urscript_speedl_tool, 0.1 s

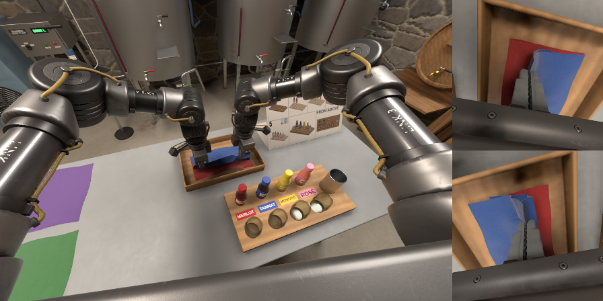R 66 558 440, 0 100 0, 31 0 -95, 2. L -100 558 387, 0 100 0, -31 0 95, 2. Base. Camera 619, 0 77 63, 100 0 0

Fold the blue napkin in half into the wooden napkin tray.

speedl(in_tool([0.000, 0.036, 0.044, 0.00, 0.00, 0.00]), a=5) # right
rq_move(252) # right
speedl(in_tool([0.004, -0.036, 0.041, 0.00, 0.00, 0.00]), a=5) # left
rq_move(255) # left
set_base([0.000, 0.000, 0.00])
